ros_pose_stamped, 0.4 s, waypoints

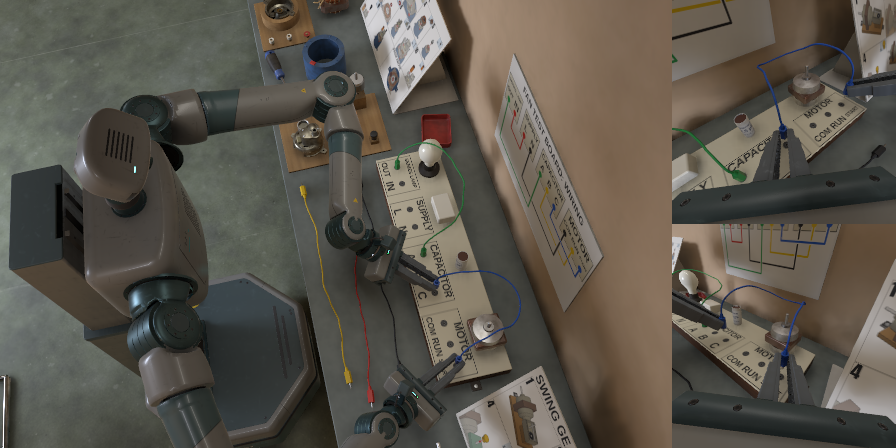R 624 -340 97, 79 47 -41, 51 -86 0, 12. L 621 -143 97, 67 -38 -64, -49 -87 0, 13. Base. Camera 405 -684 1555, 2 45 -89, 98 -20 -8
right_pose: {position: {x: 0.6238, y: -0.3398, z: 0.0969}, orientation: {x: -0.809, y: -0.222, z: -0.525, w: 0.144}}
right_gripper: {position: 0.0119}
left_pose: {position: {x: 0.6209, y: -0.1431, z: 0.0974}, orientation: {x: 0.875, y: -0.231, z: 0.410, w: 0.109}}
left_gripper: {position: 0.0128}
base: {forward: 0.0000, left: 0.0000, turn_left: 0.000}

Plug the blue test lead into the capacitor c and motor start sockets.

right_pose: {position: {x: 0.6235, y: -0.3391, z: 0.0766}, orientation: {x: -0.809, y: -0.222, z: -0.525, w: 0.144}}
right_gripper: {position: 0.0004}
left_pose: {position: {x: 0.6202, y: -0.1433, z: 0.0763}, orientation: {x: 0.877, y: -0.228, z: 0.410, w: 0.107}}
left_gripper: {position: 0.0004}
base: {forward: -0.0001, left: -0.0001, turn_left: 0.000}
